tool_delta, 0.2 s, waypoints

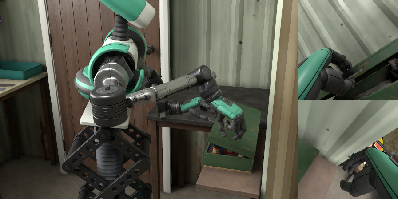R 249 519 1064, 0 100 0, 92 0 -39, 22, tips 15 29 124, 24 65 126, 7 65 126, -10 40 66, -21 39 59. L 244 585 1372, 80 52 -30, -48 86 18, 12, tips 14 -33 124, 24 -60 125, 7 -60 126, -9 -40 66, -21 -39 59. Base. Camera 1487, -1 34 94, 100 3 0

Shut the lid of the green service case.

R501500500500500499501t500500500i500500500m500500500r500500499l501500500 L499506501500500500499t500498500i500500500m500500500r500500500l500501499 B500500499
